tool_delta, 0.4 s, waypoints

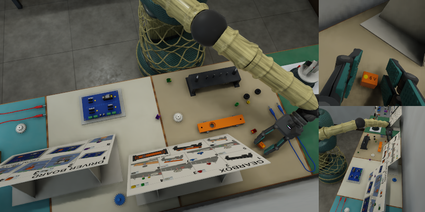R 422 886 168, -64 59 -50, -62 -1 79, 42. Base. Camera 924, 1 94 35, 100 -1 0

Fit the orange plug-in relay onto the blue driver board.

R501500500500500500460 B500500500
